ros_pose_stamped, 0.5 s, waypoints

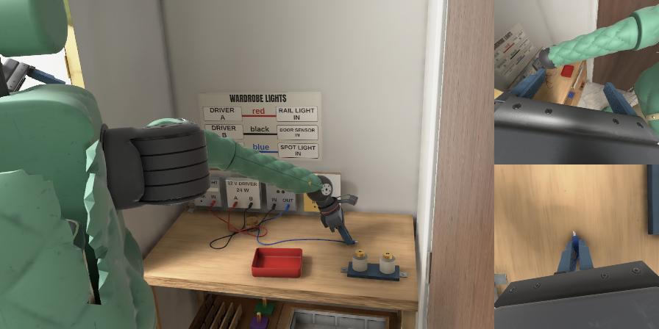R 699 -761 17, -12 -42 -90, -96 28 0, 10. L 445 15 643, 4 -87 -50, -94 13 -32, 110. Base. Camera -747 -283 893, 93 -10 -36, -14 -99 -7
right_pose: {position: {x: 0.6991, y: -0.7614, z: 0.0169}, orientation: {x: 0.586, y: -0.778, z: 0.136, w: 0.181}}
right_gripper: {position: 0.0102}
left_pose: {position: {x: 0.4449, y: 0.0152, z: 0.6431}, orientation: {x: 0.505, y: -0.702, z: 0.422, w: 0.272}}
left_gripper: {position: 0.1100}
base: {forward: 0.0000, left: 0.0000, turn_left: 0.000}

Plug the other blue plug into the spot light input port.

right_pose: {position: {x: 0.7098, y: -0.7542, z: 0.0722}, orientation: {x: 0.635, y: -0.739, z: 0.146, w: 0.171}}
right_gripper: {position: 0.0000}
left_pose: {position: {x: 0.4450, y: 0.0158, z: 0.6431}, orientation: {x: 0.505, y: -0.702, z: 0.422, w: 0.272}}
base: {forward: -0.0001, left: 0.0002, turn_left: 0.000}
